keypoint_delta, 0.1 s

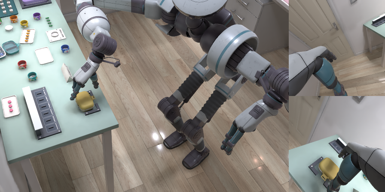R -231 1190 1085, -11 99 2, -75 -7 -65, 77, tips 21 -9 153, 21 124 154, 9 54 93. L 379 978 693, 0 100 0, 79 0 62, 119, tips 21 14 152, 30 -130 154, 6 -130 154. Base. Camera 2066, 3 74 67, 100 -4 0

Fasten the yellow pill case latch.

R490499501520497483508503514t500500499i500500500m500500500 L500500500 B500500500
